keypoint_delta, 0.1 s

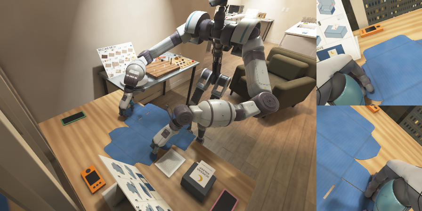R -185 724 837, 12 96 26, -61 28 -74, 30, tips 22 33 153, 30 83 154, 6 83 154. L 28 708 541, -9 96 28, 65 -15 74, 30, tips 21 -33 153, 30 -83 155, 5 -83 155. Base. Camera 751, 2 62 79, 100 -4 0

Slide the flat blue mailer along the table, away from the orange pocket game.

R501505499504498505499501499t500500500i501506502m500500501 L511506503489498500497497506t500500500i500500500m500500500 B500500500
